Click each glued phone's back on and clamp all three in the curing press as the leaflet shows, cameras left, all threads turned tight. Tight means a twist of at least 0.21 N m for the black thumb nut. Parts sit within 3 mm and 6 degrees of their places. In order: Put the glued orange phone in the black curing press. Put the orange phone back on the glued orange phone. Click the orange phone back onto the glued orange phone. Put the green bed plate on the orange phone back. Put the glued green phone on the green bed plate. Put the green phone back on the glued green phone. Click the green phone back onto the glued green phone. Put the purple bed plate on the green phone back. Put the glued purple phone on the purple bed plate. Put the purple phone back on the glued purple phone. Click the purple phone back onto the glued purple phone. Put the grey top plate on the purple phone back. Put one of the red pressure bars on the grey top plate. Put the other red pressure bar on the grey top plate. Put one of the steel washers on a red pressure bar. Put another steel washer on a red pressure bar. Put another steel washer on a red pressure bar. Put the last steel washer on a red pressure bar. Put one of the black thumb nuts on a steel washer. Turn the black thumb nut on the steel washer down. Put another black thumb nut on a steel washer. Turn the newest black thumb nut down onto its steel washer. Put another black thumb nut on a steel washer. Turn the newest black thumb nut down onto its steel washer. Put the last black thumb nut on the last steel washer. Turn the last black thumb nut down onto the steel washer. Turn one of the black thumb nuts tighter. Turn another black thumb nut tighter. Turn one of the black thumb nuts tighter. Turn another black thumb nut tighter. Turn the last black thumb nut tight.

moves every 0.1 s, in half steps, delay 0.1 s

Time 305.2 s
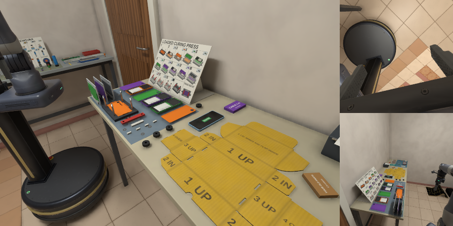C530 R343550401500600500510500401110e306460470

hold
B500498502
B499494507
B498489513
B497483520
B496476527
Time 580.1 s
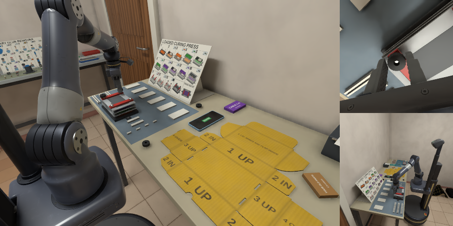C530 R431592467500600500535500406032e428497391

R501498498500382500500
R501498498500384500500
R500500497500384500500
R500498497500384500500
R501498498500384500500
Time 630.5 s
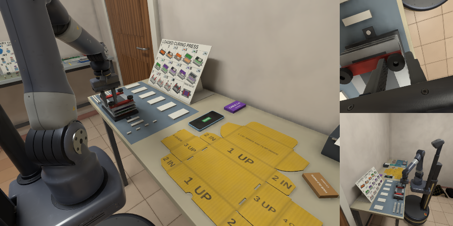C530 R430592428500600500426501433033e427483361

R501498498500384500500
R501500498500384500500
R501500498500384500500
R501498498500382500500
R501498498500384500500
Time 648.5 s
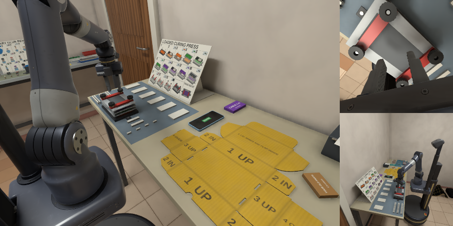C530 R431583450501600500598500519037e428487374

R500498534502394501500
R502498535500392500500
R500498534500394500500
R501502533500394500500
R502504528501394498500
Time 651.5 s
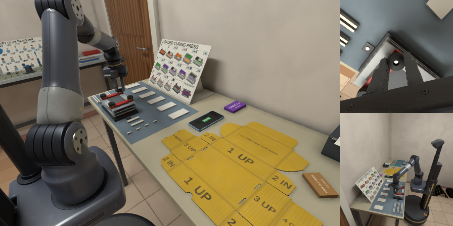C530 R431592467500600500600500495026e428497391

R501500498500616500500
R501500498500616500500
R500500497500618500500
R500500497500618500500
R500500497500618500500
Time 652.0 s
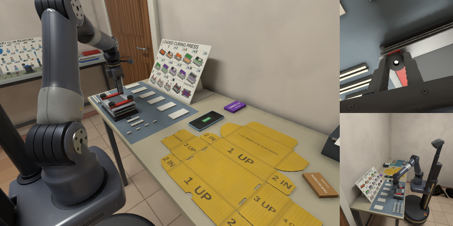C530 R431592467500600500542500409026e428497391

R500500497500618500500
R500500497500616500500
R500500497500618500500
R500500497500618500500
R500500497500616500500
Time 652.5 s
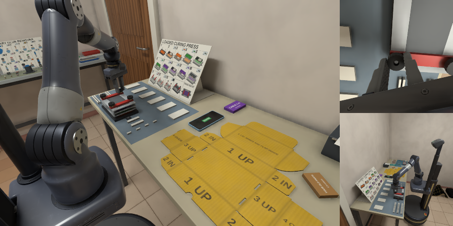C530 R431592467500600500439500421026e428497391

R500500497500608500500
R500500497500568500500
R500500497500524500500
hold
hold
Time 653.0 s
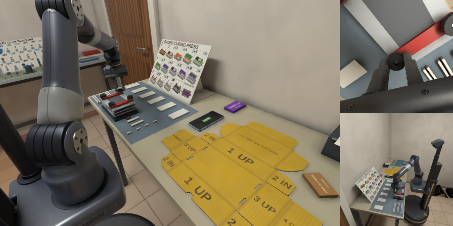C530 R431592467500600500404500472026e428497391

hold
R500500497500500500510
hold
hold
hold
R501496498501494498500
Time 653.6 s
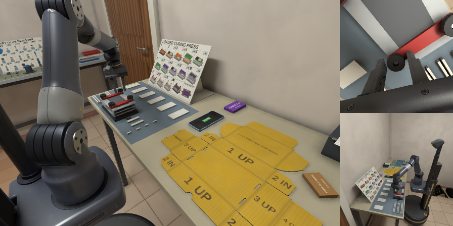C530 R431592467500600500404500472036e428497391

R501484498503454500500
R501474496502410501500
R505472491500392500500
R508478488500388500500
R513484482500388500500
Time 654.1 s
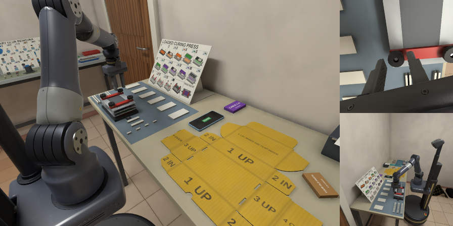C530 R432588466500600501441501419036e428495389

R517490477500388500500
R519492474500386500500
R519496474500388500500
R519494474500390500500
R520496473498390499500
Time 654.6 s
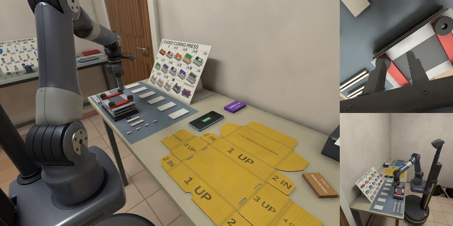C530 R436586460500600501541501409036e430492384

R520494473501386498500
R520494473500388500500
R520494473500388500500
R519496474500388500500
R518496473500388500500
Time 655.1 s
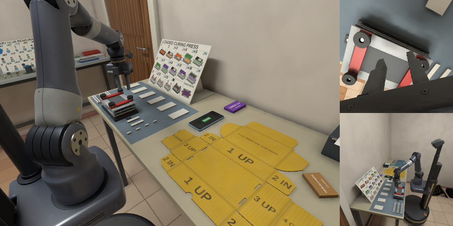C530 R442585453500600500600500490036e432489378

R519494474500388500500
R520494473500388500500
R520496473501386498500
R518496473501388498500
R515498476498388499500
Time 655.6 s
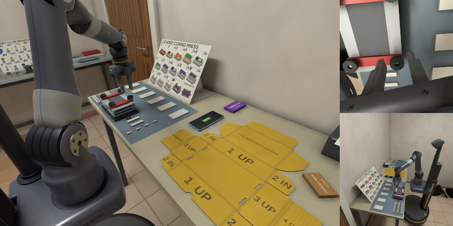C530 R447584446500600500558500582036e433487373

R514504480498388499500
R512512486500388500500
R506522492500388500500
R501528496500390500500
R500530497500386500500
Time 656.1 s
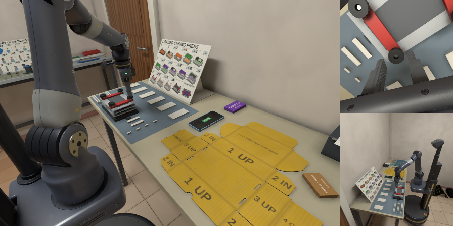C530 R449586443501600500468500595036e434486371

R500528497500394500463
R501518498502432501500
hold
hold
R501500498500508500500
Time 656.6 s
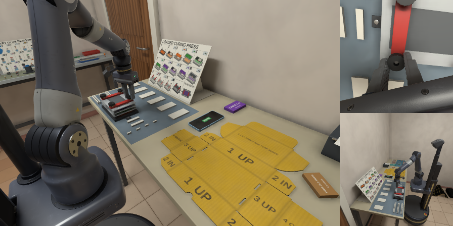C530 R449592443500600500413500550026e434487374

R501500498500548500500
R501500498500592500500
R501500498500614500500
R501500498500618500500
R501500498500616500500
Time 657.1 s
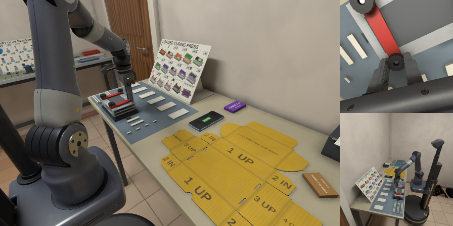C530 R449592443500600500464500593026e434487374

R501500498500614500500
R501500498500616500500
R501500498500616500500
R501500498500616500500
R503500497500616500500
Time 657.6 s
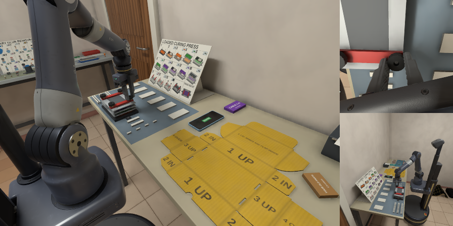C530 R449592443500600500566500575026e434487374

R503500497500616500500
R503500497500618500500
R501500496500614500500
R501500496500616500500
R501500496500616500500
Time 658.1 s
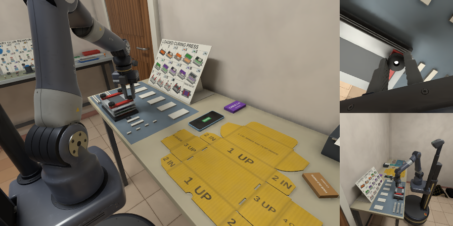C530 R449592443500600500597500477026e434487374

R500500497500616500500
R500500497500614500500
R500500497500616500500
R500500497500616500500
R500500497500614500500
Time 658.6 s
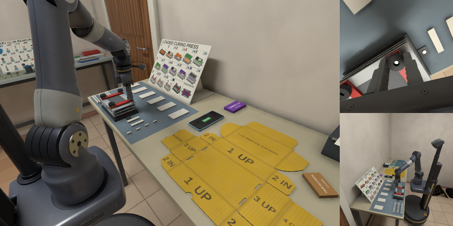C530 R449592443501600500525500403026e434487374

R500500497500616500500
R500500497500616500500
R500500497502616501500
R500500497502616501500
R500500497500616500500
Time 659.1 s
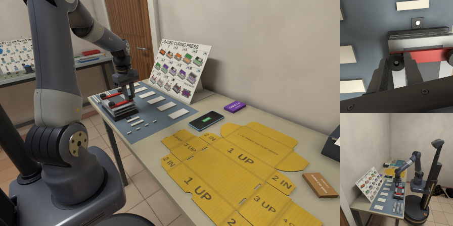C530 R449592443500600500426501433026e434487374

R500500497500608500500
R500500497500568500500
hold
hold
hold
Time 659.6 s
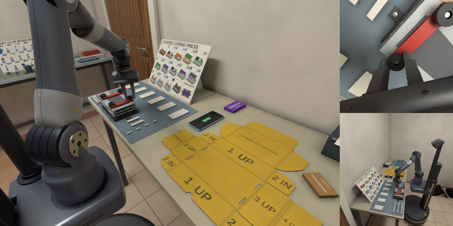C530 R449592443501600500401501489026e434487374

R500500497500500500510
hold
hold
hold
R501490498500474500500
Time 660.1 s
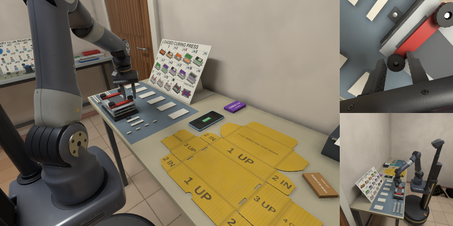C530 R449592442501600500401501489036e434487374

R501476498500430500500
R497470500502398501500
R489474501500388500500
R481482504500386500500
R472490505500386500500
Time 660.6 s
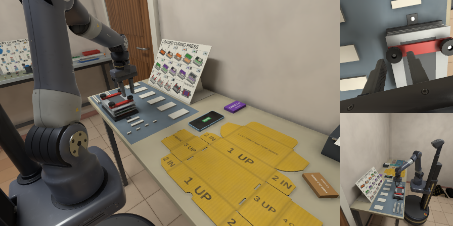C530 R447587443501600500436501423036e433486372

R469496505500384500500
R468496507500384500500
R468496507500388500500
R468496507500386500500
R468496507500386500500
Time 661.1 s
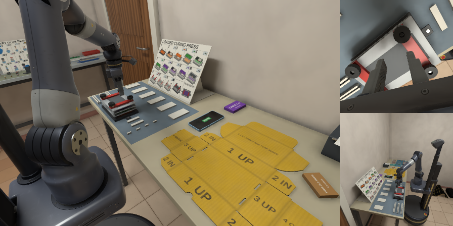C530 R439586445501600500537500407036e430486372

R468496507499386502500
R468494507499386502500
R468494507500386500500
R468496507502388501500
R468496507500386500500
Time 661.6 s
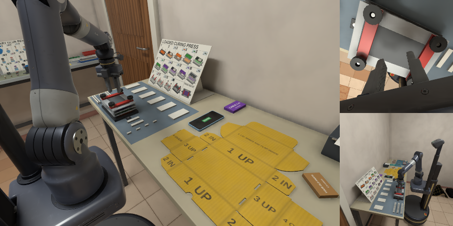C530 R430585448501600500599499488036e428487374

R468496507500386500500
R468496507500388500500
R468496507500386500500
R468496507500386500500
R466496506500388500500
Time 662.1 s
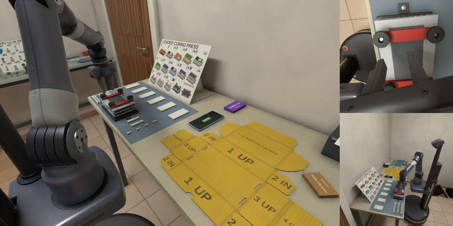C530 R422584450501600500566499575036e425488375

R468494507500388500500
R471498507500386500500
R476506503500386500500
R485514503500388500500
R493524502500386500500
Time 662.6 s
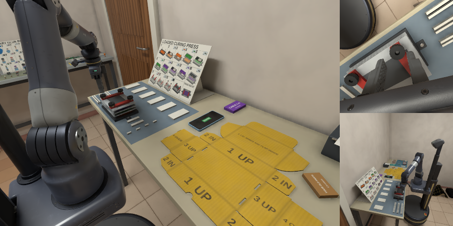C530 R413584453501600500457500590036e422489377

R498532499500386500500
R500534497500386500500
R500524497500412500463
R501510498500458500500
hold
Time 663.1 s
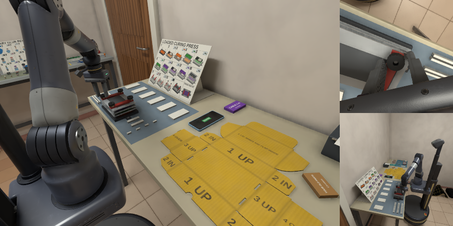C530 R412592453501600500402501520032e421490381

hold
R500500497502500501500
hold
R500500497499526502500
R500500497499572502500
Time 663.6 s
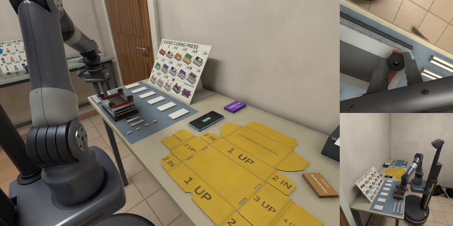C530 R413592453501600501402501518026e421490381

R501500498500604500500
R501500498502614501500
R501500498502616501500
R501500498502616501500
R501500498502616501500
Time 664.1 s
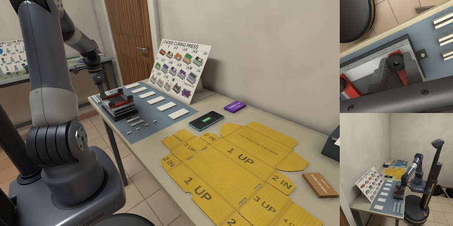C530 R413592453501600500453500588026e421491381

R501500498502618501500
R501500498502616501500
R501500498502616501500
R501500498502616501500
R501500498500616500500
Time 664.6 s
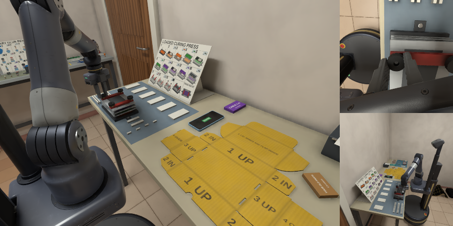C530 R413592453500600500564500577026e421491381

R501500498500618500500
R501500496500616500500
R501500496500616500500
R501500496500616500500
R501500496500616500500
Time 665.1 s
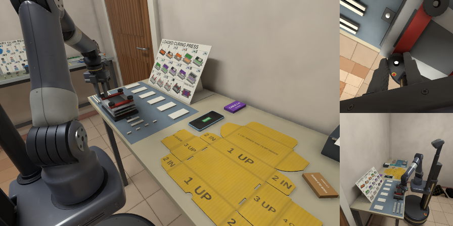C530 R413592453500600500598500478026e421491381

R501500496500616500500
R500500497500616500500
R500500497500616500500
R500500497500616500500
R500500497500614500500
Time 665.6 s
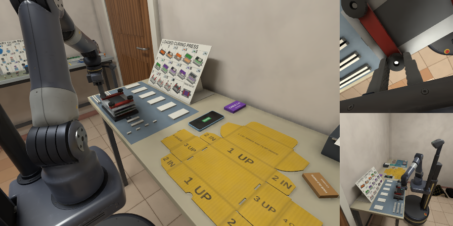C530 R413592453500600501526501403026e421490381

R500500497500616500500
R500500497499616502500
R500500497499616502500
R500500497499616502500
R500500497499590502500
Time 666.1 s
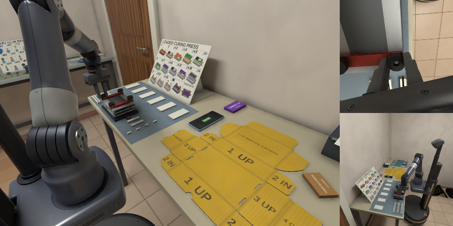C530 R413592453501600501427501432026e421490381

R500500497499546502500
hold
hold
R500500497499500502510
R500500497499500502507
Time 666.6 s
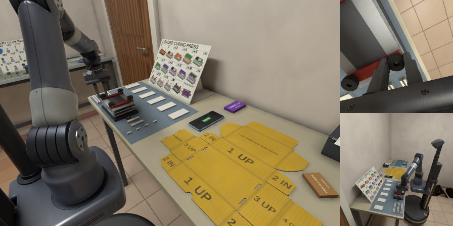C530 R413592453501600501410501457026e421490381

hold
hold
R501498498500492500500
R501498498500450500500
R500498500500408500500
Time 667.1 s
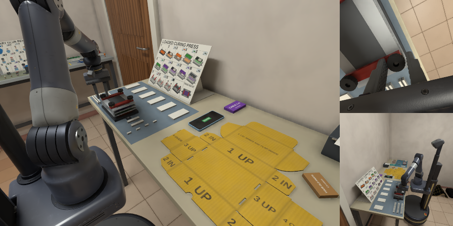C530 R413592453500600500413501451033e421491381

R501498498500388500500
R500498497500384500500
R500498497502386501500
R501500498502384501500
R501500498500382500500
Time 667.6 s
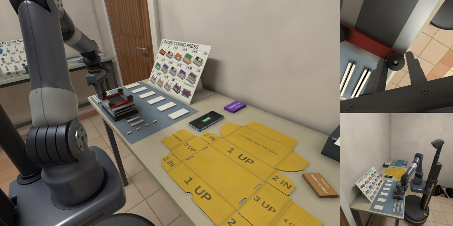C530 R412592453500600501487501401033e421490381

R501498498500384500500
R501498498500382500500
R501498498500384500500
R501500498500384500500
R501500498500384500500
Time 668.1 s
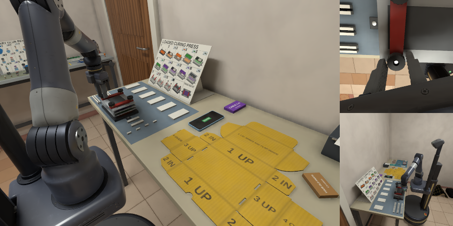C530 R413592453500600500588500453033e421491381

R501500498500384500500
R501498498500384500500
R501498498500384500500
R501498498501382498500
R501500498500382500500
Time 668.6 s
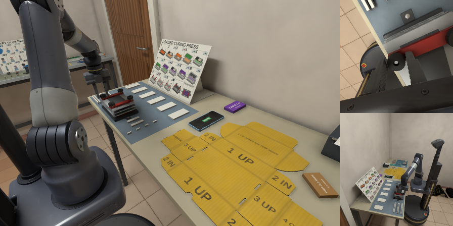C530 R413592453500600500588500547033e421491381

R500498497500384500500
R501498498500384500500
R500498497500384500500
R500500500500384500500
R500500500500384500500
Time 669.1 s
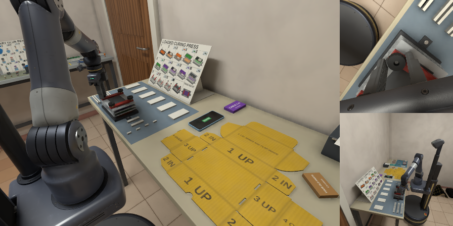C530 R413592453501600500488500599033e421491381

R501498498500384500500
R500498497500394500467
R500498497502434501500
R501500498502476501500
hold
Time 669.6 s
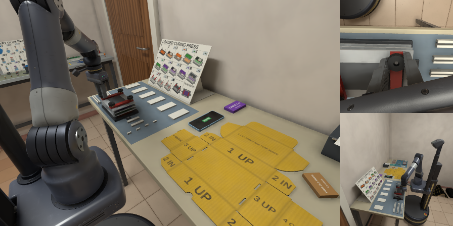C530 R413592453501600500419500558026e421491381

R501500498500508500500
R501500498500550500500
R501500498500592500500
R501500498500612500500
R501500498500616500500
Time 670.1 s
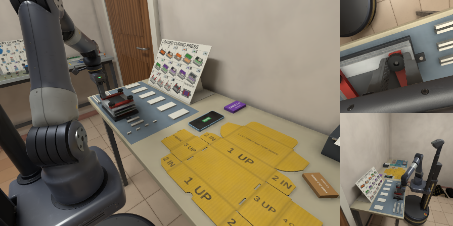C530 R413592453501600500452500587026e421491381

R501500498500616500500
R501500498500616500500
R501500498500614500500
R503500497500618500500
R503500497500618500500
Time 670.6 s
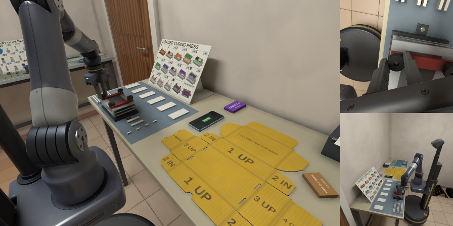C530 R413592453500600500554500584026e421491381

R503500497500618500500
R503500497500616500500
R501500496500618500500
R501500496500618500500
R501500496500618500500
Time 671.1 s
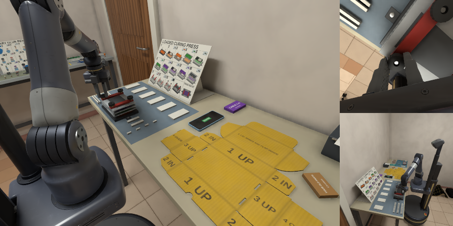C530 R413592453500600500600500491026e421491381

R501500496500618500500
R501500496500618500500
R500500497500618500500
R500500497500620500500
R500498497500618500500
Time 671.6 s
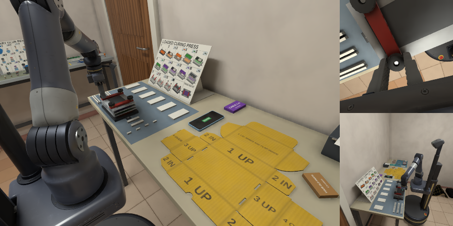C530 R413592453500600501538500407026e421491381

R500498497500618500500
R500498497500618500500
R500498497500618500500
R500498497500618500500
R500498497500610500500
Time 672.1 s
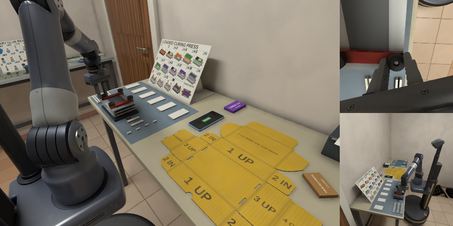C530 R413592453501600500436501423027e421491381

R500498497500572500500
R500498497500528500500
hold
hold
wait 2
R500498497502502501511
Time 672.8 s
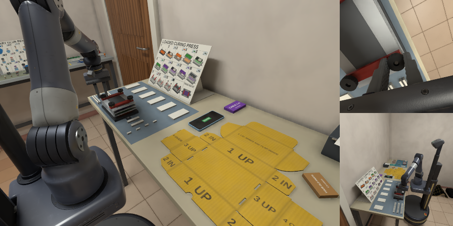C530 R413592453501600500410501456026e421491381

hold
R501498498500502500500
hold
R500496500500494500500
R501482498500456500500
